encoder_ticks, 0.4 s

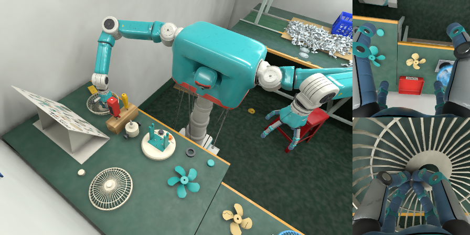R joints 56 80 -89 96 86 -53 163, 394 -478 16, 1 -1 -100, -68 -73 0, 9, tips 0 -11 123, 11 0 123, 0 11 123, -11 0 123. L joints 44 118 -20 130 126 -92 1, 262 397 368, -1 0 -100, -79 61 0, 124, tips 0 69 123, 69 0 124, 0 -69 124, -69 0 124. Torso joints 490. Base. Camera 823 265 901, -55 -31 -78, -57 82 8
2683,2964,1039,3144,3021,1446,3899,9,0,-11,123,11,0,123,0,11,123,-11,0,123,2548,3394,1818,3532,3480,1004,2059,124,0,69,123,69,0,124,0,-69,124,-69,0,124,490,0,0,2048

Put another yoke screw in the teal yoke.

2684,2962,1039,3143,3021,1445,3900,2,0,-9,121,7,0,120,0,7,121,-6,0,121,2548,3393,1819,3532,3480,1003,2060,125,0,68,124,69,0,124,0,-69,124,-69,0,124,490,0,0,2048
